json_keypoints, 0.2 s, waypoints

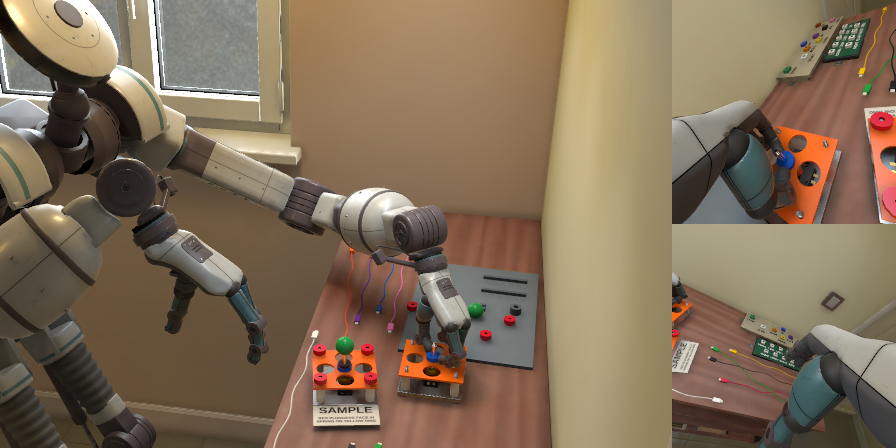R 618 -331 319, 0 0 -100, 100 0 0, 119, tips 21 -14 152, 30 130 154, 6 130 155. L 832 114 51, -5 -7 -100, -87 50 1, 8, tips 24 -37 132, 26 -76 135, 9 -55 79. Base. Camera 1216 -1279 1059, -35 82 -45, 92 40 1
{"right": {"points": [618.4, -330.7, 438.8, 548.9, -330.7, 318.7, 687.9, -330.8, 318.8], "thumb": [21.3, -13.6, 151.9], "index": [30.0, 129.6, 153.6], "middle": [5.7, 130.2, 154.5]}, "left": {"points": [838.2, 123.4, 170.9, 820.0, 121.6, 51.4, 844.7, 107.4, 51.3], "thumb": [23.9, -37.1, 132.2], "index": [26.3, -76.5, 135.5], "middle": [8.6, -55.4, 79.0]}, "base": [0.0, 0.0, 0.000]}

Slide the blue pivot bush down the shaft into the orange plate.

{"right": {"points": [618.0, -330.9, 439.0, 548.5, -330.8, 319.0, 687.5, -331.0, 319.1]}, "left": {"points": [836.1, 122.2, 168.9, 821.8, 118.3, 49.4, 839.1, 108.3, 49.3], "thumb": [24.9, -39.3, 131.6], "index": [27.8, -70.4, 133.2], "middle": [8.5, -55.5, 79.7]}, "base": [0.0, 0.1, 0.000]}
